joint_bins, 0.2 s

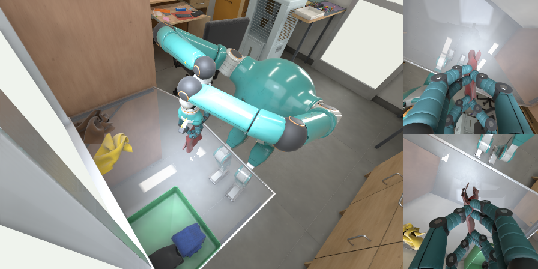R joints 128 70 -72 123 115 -92 -30, 388 -125 988, 0 3 -100, -39 92 3, 0, tips 0 -6 146, 12 7 146, -12 6 147. L joints 137 28 -82 73 -61 92 8, 462 -93 983, -14 -2 -99, 38 -92 -3, 0, tips 0 7 146, 12 -6 147, -12 -5 147. Torso joints 378. Base. Camera 814 228 1574, -50 -38 -78, -71 69 12

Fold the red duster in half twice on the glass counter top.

126 131 135 130 135 124 104 0 128 128 128 128 128 128 128 128 128 131 135 128 140 135 126 158 0 128 128 128 128 128 128 128 128 128 128 128 128 128
